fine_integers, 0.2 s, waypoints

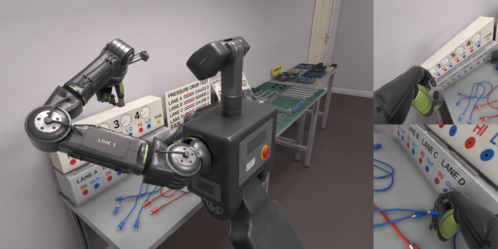R 513 -182 22, -9 14 -99, 85 53 0, 3, tips 18 34 106, 23 58 108, 6 45 62, -10 43 56, -22 42 51. L 395 157 437, 0 0 -100, -100 0 0, 4, tips 17 -33 106, 18 -61 108, 6 -44 74, -10 -40 66, -22 -39 60. Base. Camera -363 602 738, 63 -66 -42, -74 -67 -6
51319,-18233,2196,-14485,-26163,-1243,253,1840,3399,10598,2258,5771,10812,624,4532,6240,-1031,4315,5551,-2219,4167,5051,39517,15673,43696,22201,-22191,-21,417,1720,-3315,10619,1826,-6098,10780,609,-4366,7430,-1006,-4012,6583,-2164,-3922,5965,0,0,0

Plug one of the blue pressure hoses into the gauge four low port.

51651,-20117,1768,-16102,-25301,-1268,0,2035,4515,10074,2083,4609,10157,626,4452,6293,-1066,4266,5591,-2164,4162,5092,39519,15665,43704,22193,-22184,-5,442,1729,-3339,10587,1796,-6073,10798,603,-4372,7428,-1010,-4016,6566,-2143,-3929,5968,-19,-3,-2
